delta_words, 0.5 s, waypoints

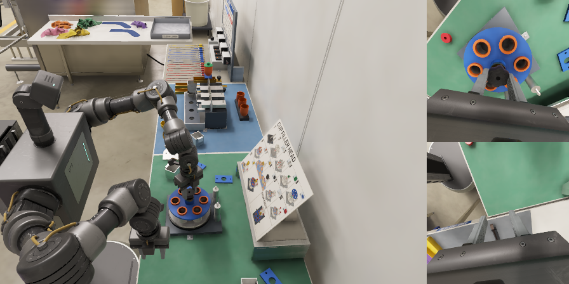R -162 852 468, 0 100 0, 100 0 3, 48. L -71 921 778, 0 100 0, 73 0 68, 40. Base. Camera 1869, 2 64 77, 100 -3 0

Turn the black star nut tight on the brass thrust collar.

R left 1 L up 1 cw 57 close 10 B500500500
